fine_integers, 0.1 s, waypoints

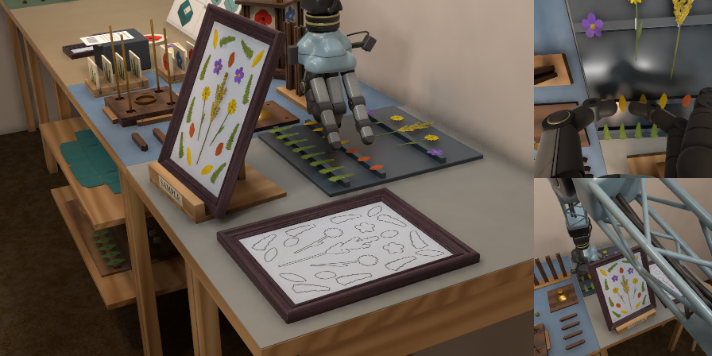R 798 186 31, 0 -1 -100, -4 -100 1, 16, tips 0 -21 158, 30 123 159, 0 18 160, -30 123 159. Camera 252 -1013 560, 30 85 -44, 93 -36 -4
79812,18582,3082,31314,-652,-1,1604,0,-2089,15781,3034,12272,15883,0,1845,15990,-3034,12269,15885

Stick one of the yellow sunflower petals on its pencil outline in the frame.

79602,18614,2761,31244,-512,-48,1545,0,-2039,15783,3034,12391,15760,0,1875,16006,-3034,12391,15760
